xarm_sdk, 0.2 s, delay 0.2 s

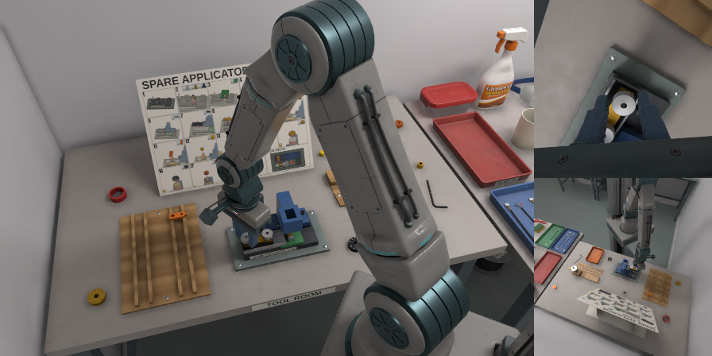R 417 -142 873, 0 -1 -100, 96 -28 0, 31. Base. Camera 102 371 1677, 31 -62 -72, -90 -43 -2
arm.set_servo_cartesian([417.1, -141.6, 873.0, 179.8, 0.4, 73.7])
arm.set_gripper_position(241)
base.move(0.0, 0.0, 0.0)

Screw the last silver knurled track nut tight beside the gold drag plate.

arm.set_servo_cartesian([416.7, -141.5, 872.9, 179.8, 0.4, 125.9])
base.move(0.1, 0.0, 0.0)
